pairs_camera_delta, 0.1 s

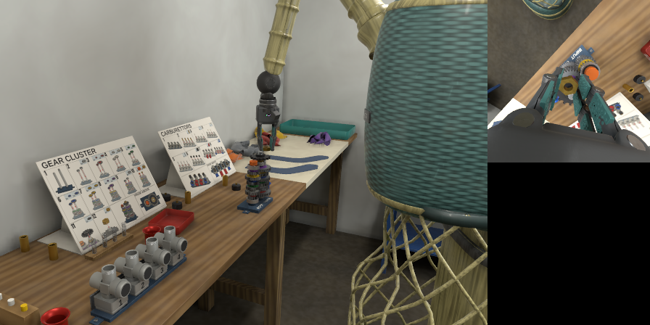R 85 -66 1502, -2 96 28, -100 0 -7, 29. Base. Camera 601, 2 -96 -28

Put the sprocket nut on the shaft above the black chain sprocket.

position x=+0 y=+1 z=+0 rotation rx=+0.1 ry=+0.0 rz=+0.0 grip=-10 | base forward=+0 left=+0 turn_left=+0.0
